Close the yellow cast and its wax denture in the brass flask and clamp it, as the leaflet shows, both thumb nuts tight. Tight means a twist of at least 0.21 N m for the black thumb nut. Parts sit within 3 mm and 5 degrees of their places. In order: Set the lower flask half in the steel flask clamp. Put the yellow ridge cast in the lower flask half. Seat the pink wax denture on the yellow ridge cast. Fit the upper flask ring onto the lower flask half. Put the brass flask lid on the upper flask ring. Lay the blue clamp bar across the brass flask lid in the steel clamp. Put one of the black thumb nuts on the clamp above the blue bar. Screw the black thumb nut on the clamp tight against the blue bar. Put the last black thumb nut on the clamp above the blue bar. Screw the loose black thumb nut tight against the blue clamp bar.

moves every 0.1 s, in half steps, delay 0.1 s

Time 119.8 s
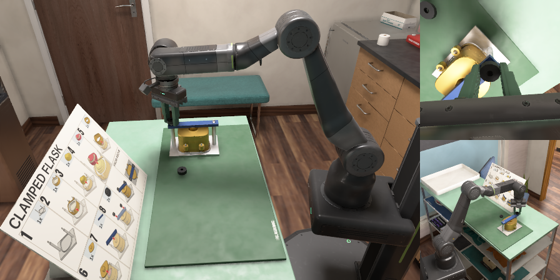C534 R467636473500600501423500563029e555558450

hold
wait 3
R503498500500502500516
hold
hold
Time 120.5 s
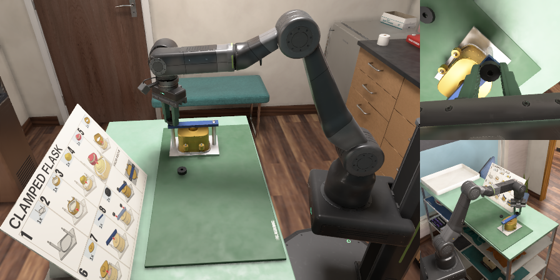C534 R467636473500600500424500565029e555558450

hold
hold
hold
R502494499
R502484499
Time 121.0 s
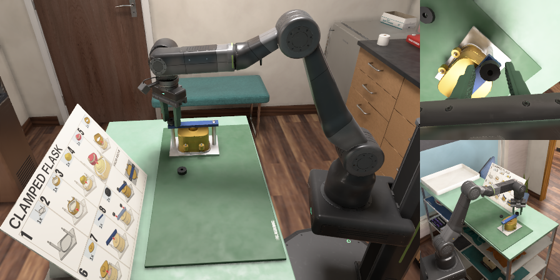C534 R467635473500600500425500566045e555558450

R504474489500488500508
R507468477498468501500
R512468463500446500500
R515472451500426500500
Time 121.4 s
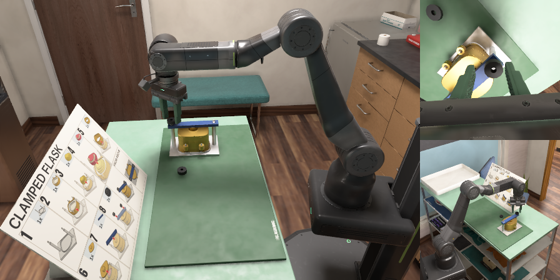C534 R468630469500600500415500552045e558556448

R517480441500414500500
R518488438500410500500
R518500438500410500500
R518510438500410500500
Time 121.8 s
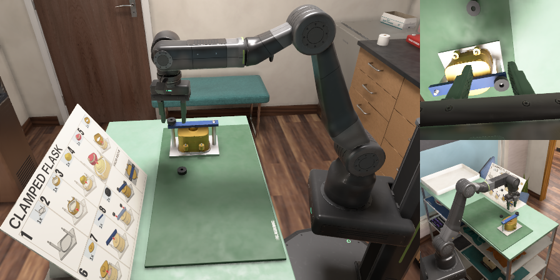C534 R472627456500600500401500490053e563553443

R518528438500410500500
R517550441500410500500
R515558448500420500500
R514554459499438498500
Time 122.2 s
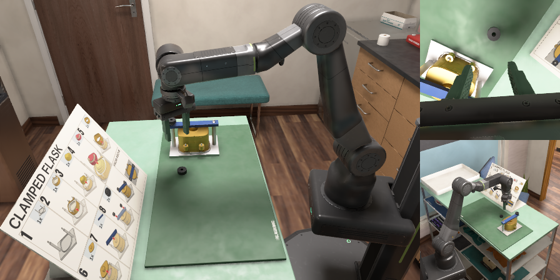C534 R475637442500600501434500425053e565553438

R510536474499460498500
R507514489
hold
hold
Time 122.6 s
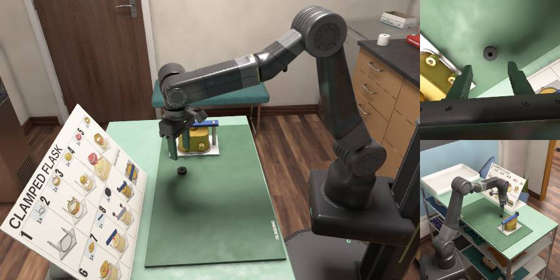C534 R477642438500600500449501414053e564553437

hold
hold
R501514502
R501532502
R500550500
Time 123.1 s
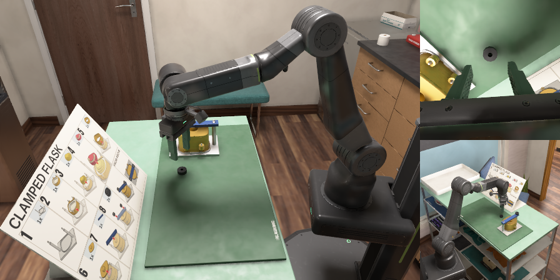C534 R476644438500600500448500414053e563554437

R501558502
R501556502
R503548500
R503534500
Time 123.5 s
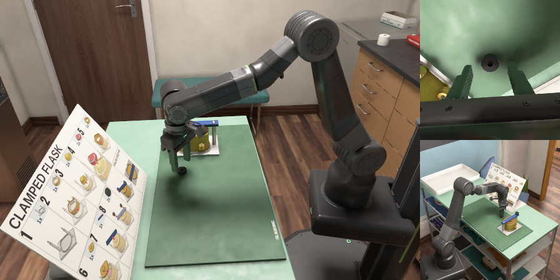C534 R476656438501600500448500414053e559556436

R503520500
hold
hold
R500498500501500502460
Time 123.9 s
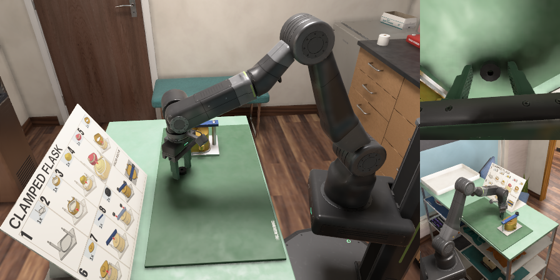C534 R476660438500600500448500414053e558557436

R500500500501500502460
R503500500500500500460
hold
R501498502498500501460
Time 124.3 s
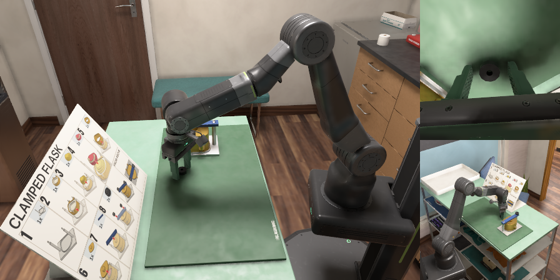C534 R476660438500600501448501415036e558557436

R501498502498500501471
hold
hold
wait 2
R504482502500492500500
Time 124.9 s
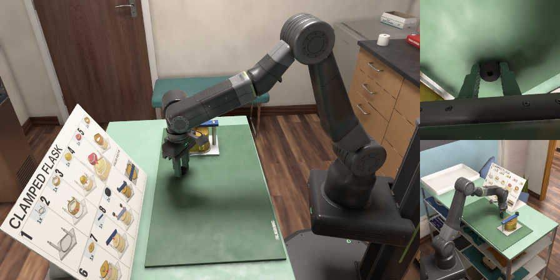C534 R476660438500600500448500415029e558557436

R508462507500480500500
R514438517500456500500
R521420527500434500500
R526418533500418500500
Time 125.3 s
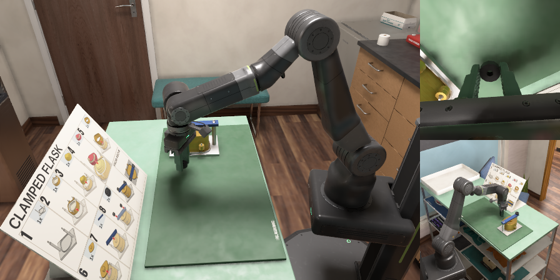C534 R478651441500600500471500404029e564553438

R528430536502406499500
R530450538502402499500
R528468539500402500500
R530480538500400500500
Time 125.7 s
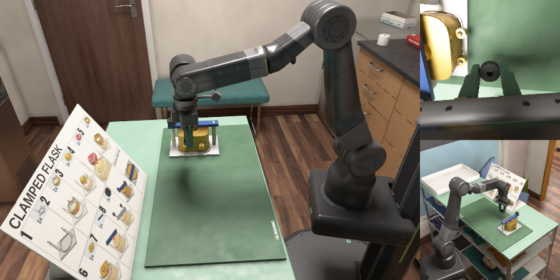C534 R484637450500600500548500412029e572549442

R530486538503400500500
R528486536501402502500
R530486538500402500500
R530486538502400499500
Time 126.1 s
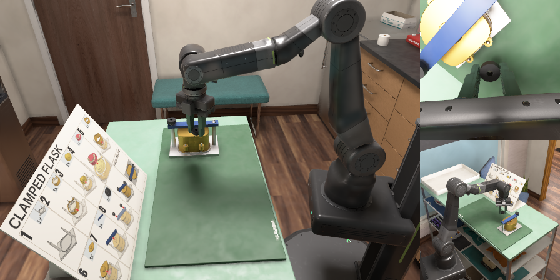C534 R490634457500600500592500460029e578547445

R530486538502400499500
R528488536500400500500
R528486536500402500500
R528486536501402502500
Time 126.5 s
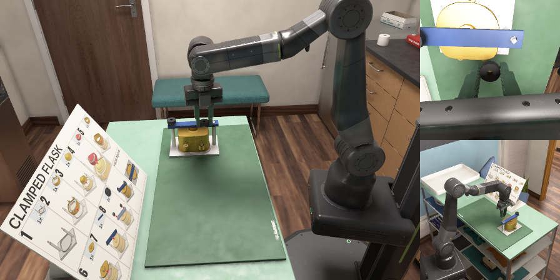C534 R496631466500600500590500543029e583545447

R528488536501404502500
R526496530502416499500
R521504524502434499500
R511510514500460500500
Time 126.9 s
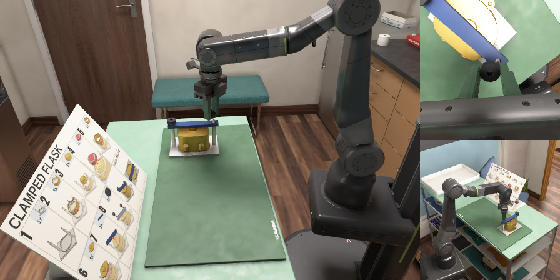C534 R502630473500600500548500588029e587544449

R506512508500482500500
hold
R502502499
hold
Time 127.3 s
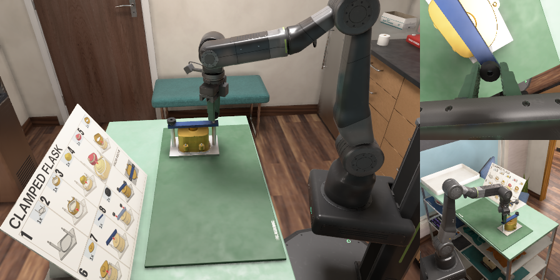C534 R502632474500600500540500591029e586544449

hold
hold
R502500499
R502504499500498500500
R502506499
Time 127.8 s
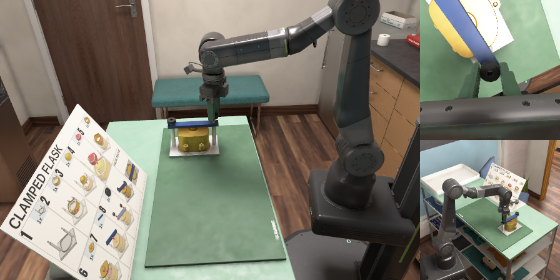C534 R502633474500600500540500592029e586544449

R501508502
R501508502
R502508499
R502504499500500500500
